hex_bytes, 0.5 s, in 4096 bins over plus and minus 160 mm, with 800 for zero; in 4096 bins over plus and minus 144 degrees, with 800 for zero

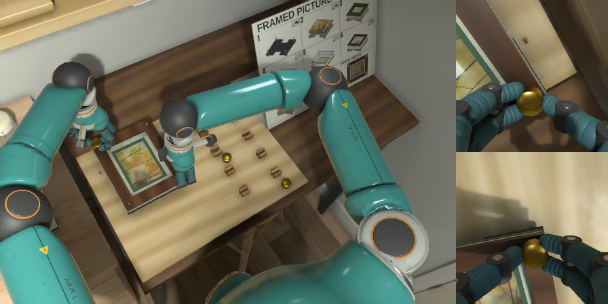R -30 858 410, 0 100 0, 41 0 -91, 13, tips 0 -16 144, 12 15 146, -12 15 146. L -237 857 482, -1 100 0, -100 -1 2, 14, tips 0 17 144, 12 -15 145, -12 -14 146. Base. Camera 1728, 9 87 48, 100 -10 0

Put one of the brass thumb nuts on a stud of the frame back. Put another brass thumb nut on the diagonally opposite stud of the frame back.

82B8148027FE7FEB81FFF8007F680C8008008008008008007F27ED8038017FEB8FFFF8007E17F4800800800800800800800800800
